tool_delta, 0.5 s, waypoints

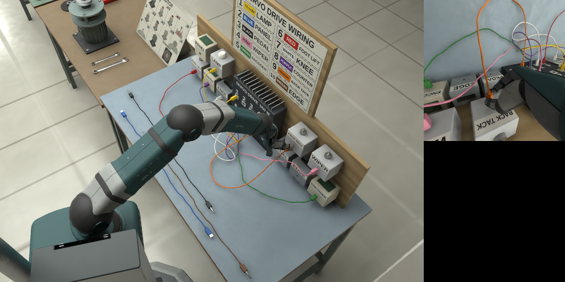R 290 1162 829, 86 50 1, -45 75 48, 3, tips 16 35 123, 18 59 125, 7 45 63. Base. Camera 2158, 0 80 59, 100 0 0

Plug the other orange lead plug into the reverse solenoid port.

R495500506500500500497t502524490i503475489m500500500 B500500500
